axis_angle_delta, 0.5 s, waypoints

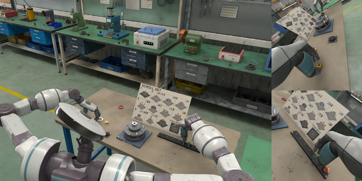R 675 -432 78, 0 1 -100, 99 16 0, 18, tips 22 39 153, 34 77 155, 9 77 154. L 722 274 44, 0 0 -100, -35 94 0, 31, tips 21 -32 153, 34 -83 154, 9 -84 155. Base. Camera -525 -457 1104, 83 25 -50, 29 -96 0

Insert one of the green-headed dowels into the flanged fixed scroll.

right position: -0.1 0.2 -2.0; rotation: -0.84 0.07 0.54 0.3; gripper: 1.9; thumb: 0.0 0.0 0.0; index: 0.0 0.0 0.0; middle: 0.0 0.0 -0.1
left position: 0.0 0.1 0.0; gripper: 3.1; thumb: 0.0 -0.1 0.0; index: 0.0 -0.1 0.0; middle: 0.0 0.0 0.0
base: 0.0 0.0 0.0
